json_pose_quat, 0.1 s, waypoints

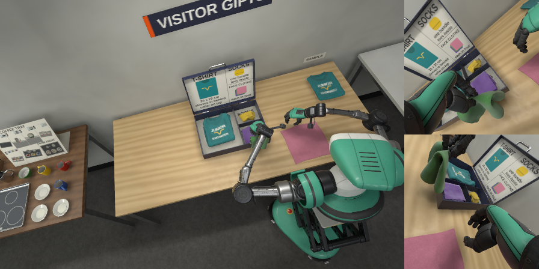R 505 75 939, 5 7 -100, 63 77 9, 29, tips 15 25 124, 21 68 125, 4 69 125, -12 69 121, -28 70 109. L 457 300 1006, -6 1 -100, -100 1 6, 1, tips 8 -35 124, 22 -48 125, 4 -54 127, -13 -48 122, -28 -49 109. Base. Camera -147 583 2270, 48 4 -87, -21 -96 -16
{"right": {"position": [0.505, 0.075, 0.939], "rotation": [0.012, 0.336, 0.941, 0.043], "gripper": 0.029, "thumb": [0.015, 0.025, 0.124], "index": [0.021, 0.068, 0.125], "middle": [0.004, 0.069, 0.125], "ring": [-0.012, 0.069, 0.121], "little": [-0.028, 0.070, 0.109]}, "left": {"position": [0.457, 0.300, 1.006], "rotation": [0.019, 0.702, -0.712, -0.024], "gripper": 0.001, "thumb": [0.008, -0.035, 0.124], "index": [0.022, -0.048, 0.125], "middle": [0.004, -0.054, 0.127], "ring": [-0.013, -0.048, 0.122], "little": [-0.028, -0.049, 0.109]}, "base": [0.000, 0.000, 0.000]}

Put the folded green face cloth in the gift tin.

{"right": {"rotation": [0.013, 0.338, 0.940, 0.039], "gripper": 0.030, "index": [0.021, 0.069, 0.125], "middle": [0.004, 0.070, 0.124], "ring": [-0.013, 0.068, 0.121]}, "left": {"position": [0.447, 0.302, 0.986], "rotation": [0.027, 0.704, -0.709, -0.029], "gripper": 0.000, "thumb": [0.019, -0.069, 0.109], "index": [0.018, -0.030, 0.116], "middle": [0.004, -0.042, 0.121], "ring": [-0.013, -0.047, 0.122]}}
